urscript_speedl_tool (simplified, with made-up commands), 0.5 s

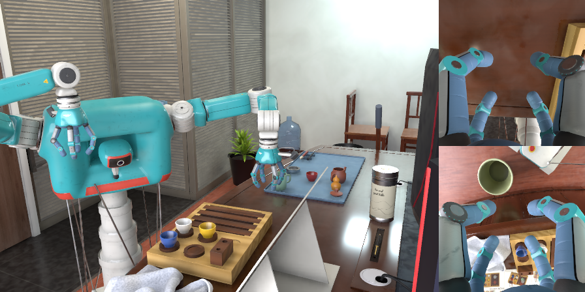R -414 284 1028, 0 100 1, 98 0 21, 51, tips 0 -32 123, 32 0 123, 0 32 123, -32 0 123. L 150 463 1200, 0 100 0, 32 0 -95, 58, tips 0 36 123, 36 0 123, 0 -36 123, -36 0 123. Base. Camera 564, -1 26 96, 100 3 0

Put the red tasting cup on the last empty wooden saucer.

right: speedl(in_tool([0.000, 0.000, 0.000, 0.00, 0.00, 0.00]), a=5)
right: rq_move(152)
right: set_thumb([0.000, 0.000, 0.000])
right: set_index([0.000, 0.000, 0.000])
right: set_middle([0.000, 0.000, 0.000])
right: set_ring([0.000, 0.000, 0.000])
left: speedl(in_tool([0.209, -0.116, 0.010, 0.01, -0.01, 0.03]), a=5)
left: rq_move(137)
left: set_thumb([0.000, 0.000, 0.000])
left: set_index([0.000, 0.000, 0.000])
left: set_middle([0.000, 0.000, 0.000])
left: set_ring([0.000, 0.000, 0.000])
set_base([0.000, 0.000, 0.000])
